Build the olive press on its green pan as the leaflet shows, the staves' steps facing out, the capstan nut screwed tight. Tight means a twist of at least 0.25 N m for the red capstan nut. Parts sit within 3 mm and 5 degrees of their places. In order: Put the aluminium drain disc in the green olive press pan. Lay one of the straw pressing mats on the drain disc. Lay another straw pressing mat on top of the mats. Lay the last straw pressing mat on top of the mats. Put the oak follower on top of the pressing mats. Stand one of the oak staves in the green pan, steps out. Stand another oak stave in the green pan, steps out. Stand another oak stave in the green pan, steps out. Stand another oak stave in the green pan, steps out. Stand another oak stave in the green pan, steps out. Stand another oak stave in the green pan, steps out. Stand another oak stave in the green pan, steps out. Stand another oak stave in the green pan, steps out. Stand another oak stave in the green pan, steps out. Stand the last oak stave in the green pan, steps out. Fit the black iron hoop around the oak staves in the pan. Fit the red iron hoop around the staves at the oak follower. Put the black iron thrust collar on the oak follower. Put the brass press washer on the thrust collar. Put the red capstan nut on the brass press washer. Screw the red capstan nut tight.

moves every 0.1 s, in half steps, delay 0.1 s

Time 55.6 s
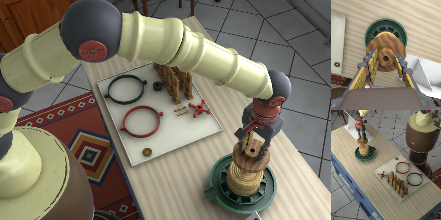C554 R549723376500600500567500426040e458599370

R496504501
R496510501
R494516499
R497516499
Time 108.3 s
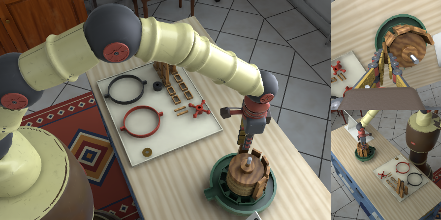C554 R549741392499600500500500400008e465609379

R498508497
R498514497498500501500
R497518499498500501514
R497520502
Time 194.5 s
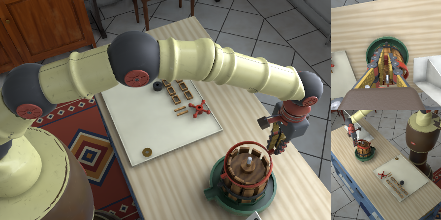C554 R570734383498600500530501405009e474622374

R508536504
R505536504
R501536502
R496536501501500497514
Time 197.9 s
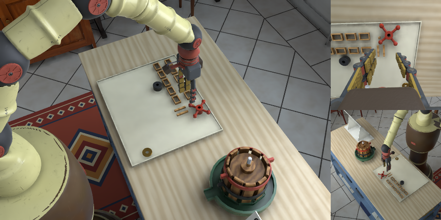C554 R502757461500600499541499409051e444612418

R423526583501496502500
R423526583501496502500
R423528583501496502500
R423528583502496499500
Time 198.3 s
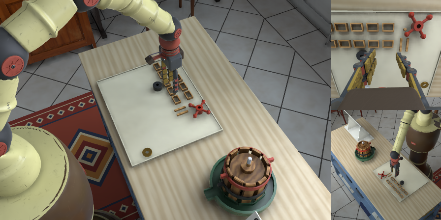C554 R487763479500600499544499410051e438617429

R432532574502496499500
R443534559
R465532538
R484526516
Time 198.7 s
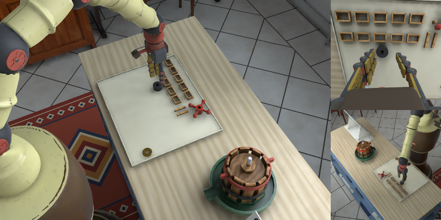C554 R475770491500600499545499411051e433623438

R495516503
hold
R498498501
hold
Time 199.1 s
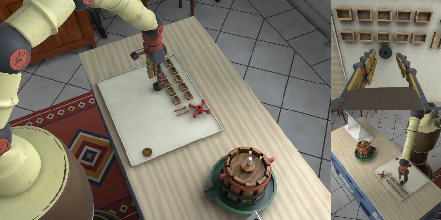C554 R475772492500600500545500411051e433624438

R498500501
R497516502
R497532502500500500476
R496538501
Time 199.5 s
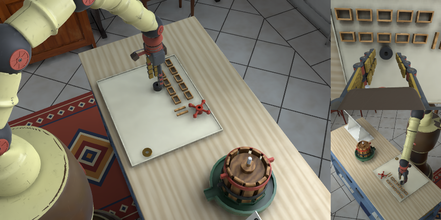C554 R475776492500600499545500411051e433627439

R498528501
R498514501
R497504499
hold
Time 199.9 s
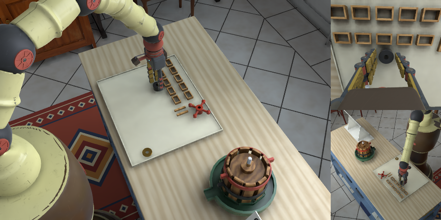C554 R475780492500600500545500411040e434630440

hold
hold
hold
R499480498
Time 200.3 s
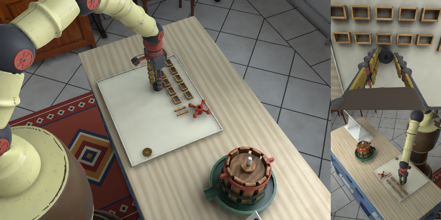C554 R475780492500600500545500411037e434630440

R503460493
R521440469
R535434438
R552434412500502500500
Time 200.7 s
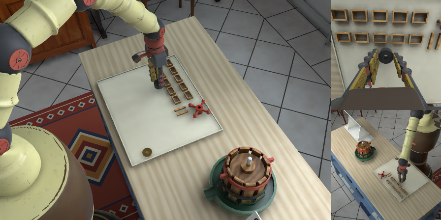C554 R479770486500600500546500411037e435621434

R562438398
R568444392498502501500
R568446392498504501500
R567448391
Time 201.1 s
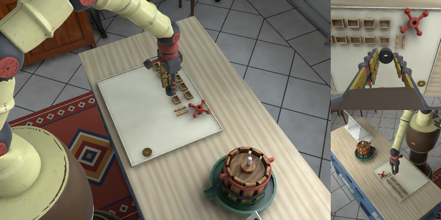C554 R495757461499600501543501410037e440610419

R565448389497502499500
R567450388497502499500
R568450390497504499500
R568448390
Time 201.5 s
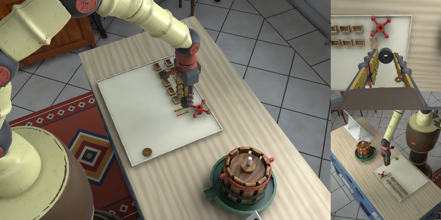C554 R507748441499600501542501409037e445603404

R568448390497502499500
R568448390499502498500
R568448390499504498500
R568448390
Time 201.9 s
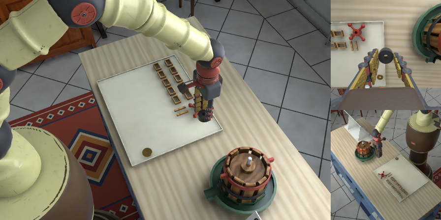C554 R522738418499600501540501408037e448599391

R569446391497502499500
R568448390497502499500
R569448391
R565454396499504498500
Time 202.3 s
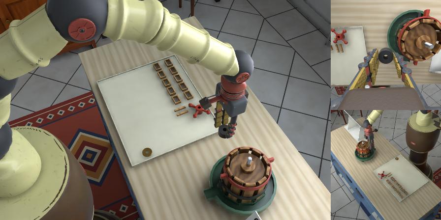C554 R536728395499600501539501408037e452597379

R559460405
R546470421
R535484441
R520500465
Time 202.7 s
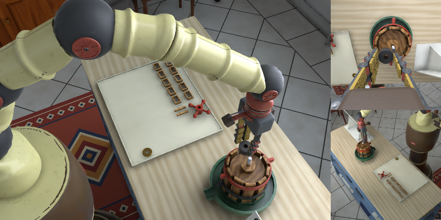C554 R547722378500600501537501407037e456599371

R508514483
hold
hold
R496496501
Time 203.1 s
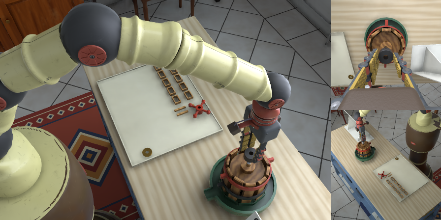C554 R549724376500600500537500407037e457601370

hold
R498498501
R498504501
R499510503
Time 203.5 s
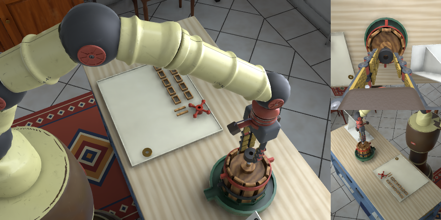C554 R549725376500600500537500407037e458601370

R498514501
R498514501
R496518501
R496524501
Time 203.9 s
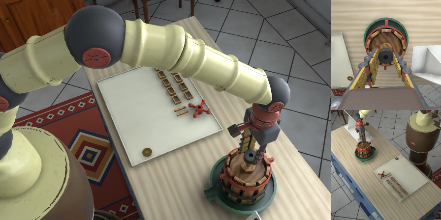C554 R549729376500600500537500407037e459603370

R496534501
R497540499500500500515
R497534499
R497520499
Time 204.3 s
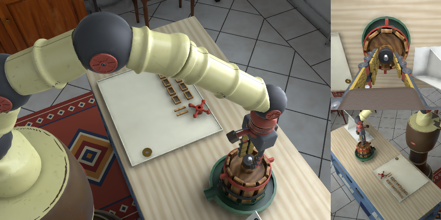C554 R549737376499600500537500407038e462607370

R496506501
hold
hold
hold
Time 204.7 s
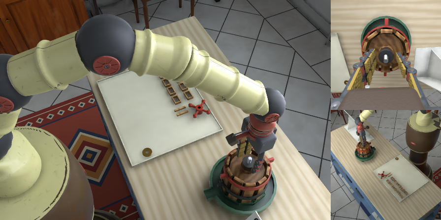C554 R549738376500600500537500407052e462608370

R498498501
hold
hold
hold
R496478501
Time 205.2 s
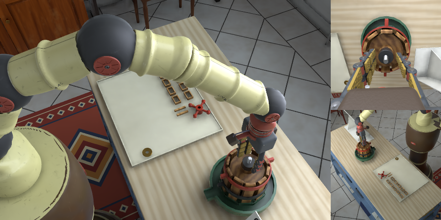C554 R549738376500600500537500407052e463608370

R494458502500502500497
R483438507500508500500
R466436513500516500500
R442454524500524500500
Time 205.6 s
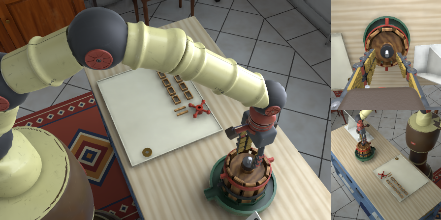C554 R545726378500600500530500405051e457601371

R420484534500530500500
R408518542498534501500
R406536543498536501500
R407550541499538503500
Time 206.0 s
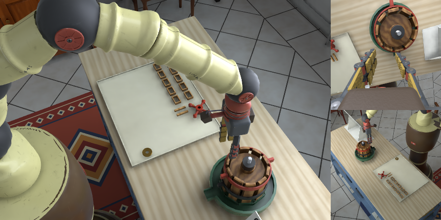C554 R526731386500600499505499400049e447594374

R408554539501538502500
R408556539500538500500
R407556541500538500500
R408556539500538500500
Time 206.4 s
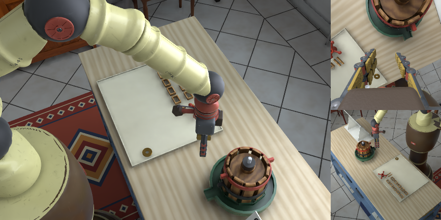C554 R508743394500600499478499403049e442593379

R408558539501538502500
R408558539501538502500
R410558538500538500500
R410556538500538500500
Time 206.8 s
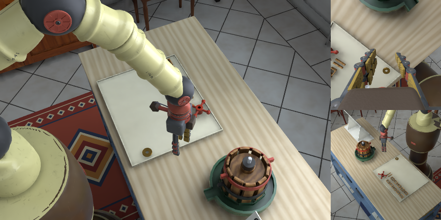C554 R490755402500600499452499412049e440595385

R408558539501538502500e502520532
R408558539502538499500e503522537
R413560539502536499500
R423560532500530500500
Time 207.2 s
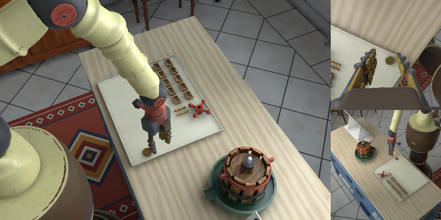C554 R474766409500600499433499426049e439600394

R440554526501522502500
R462542516
R484530508503504501500
R495516503
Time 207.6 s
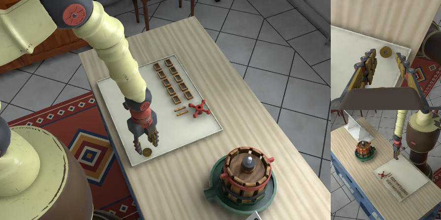C554 R465776413499600500426499433049e440606400

R497504502500500500500
hold
hold
R499514498
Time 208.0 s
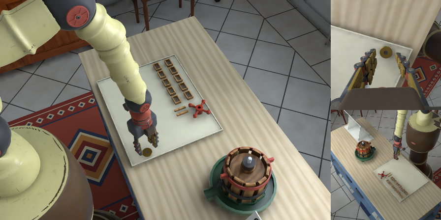C554 R465776413499600500426499433049e441607401

R500528500500500500477
R500534500
R501526502
R497514499
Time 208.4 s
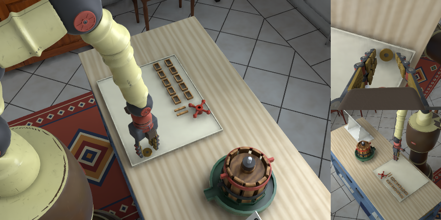C554 R466783413499600500426499433048e444612402

hold
hold
hold
hold
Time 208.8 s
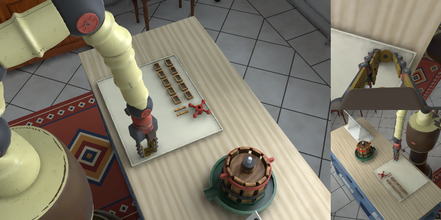C554 R466783413499600500426499433036e444612402

hold
hold
R498482501
R504462499
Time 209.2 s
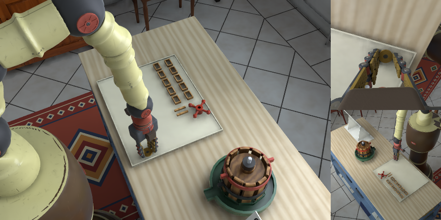C554 R466782413499600500426499433035e444612402

R525440491
R545430477500502500500
R567426470
R578430465498504501500
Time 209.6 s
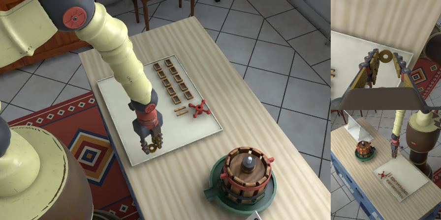C554 R474769409499600501425500434035e441602394

R585432465
R584434463497504499500
R584436463
R585436462499502498500
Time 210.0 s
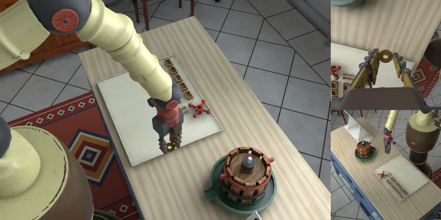C554 R492756401499600500423499436035e442596385

R585438462500502500500
R585438462500504500500
R584438463
R584438463499502498500
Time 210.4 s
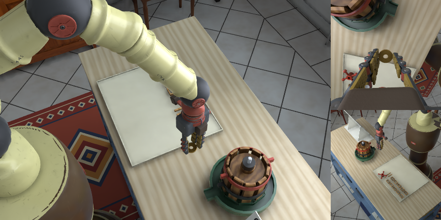C554 R510743393499600501422499437035e444594379

R583438462499504498500
R583438462
R584438461
R585442462499502498500
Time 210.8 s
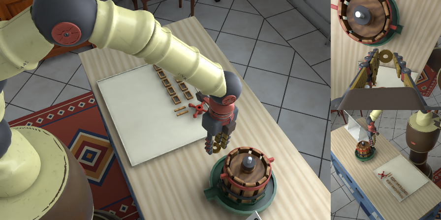C554 R531729384499600501421499439035e449594374

R585450462499504498500
R581462463
R567484470
R548504478
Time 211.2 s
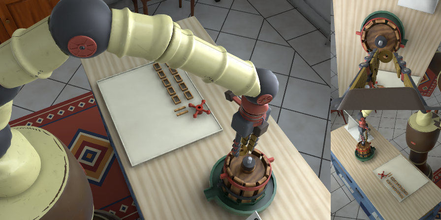C554 R546723377499600500420499440035e456599371

R522520490
R505522497
R496512501
R496502501
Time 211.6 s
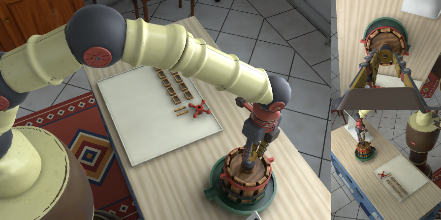C554 R549728376499600500420499440035e459602370

R497498499500502500500
R497498499
hold
hold
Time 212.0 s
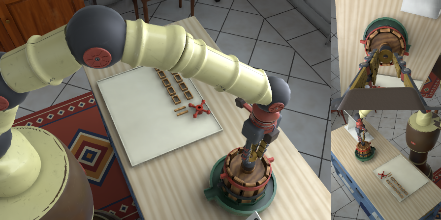C554 R549728376499600500420499441035e460603370

R497504502
R497510502
R497514499
R497514499
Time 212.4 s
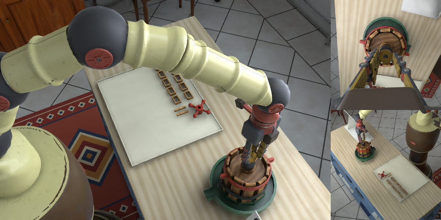C554 R549730376499600500420499441035e460604370

R497518499
R498524501501500497515
R498522501
R498516501
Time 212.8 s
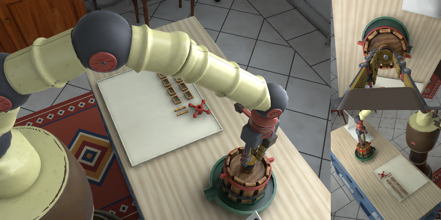C554 R549735376499600500420499441035e462606370

R498506501500500500500
R498500501
hold
hold
